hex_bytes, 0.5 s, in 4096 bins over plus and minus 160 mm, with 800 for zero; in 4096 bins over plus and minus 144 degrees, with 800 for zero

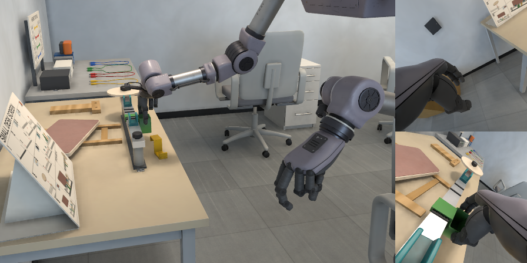R -207 494 1526, -2 100 0, -23 0 97, 51, tips 15 14 124, 23 79 125, 5 80 125, -12 43 55, -28 40 51. L 196 405 735, 0 100 0, 92 0 40, 47, tips 15 -16 125, 23 -77 126, 5 -78 126, -11 -40 66, -27 -38 59. Base. Camera 1336, 0 34 94, 100 1 0

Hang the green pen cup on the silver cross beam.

800801849800800800A05800800800800800800800800800800800800800800800800800800800800800844800800800800800800800800800800800800800800800800800800
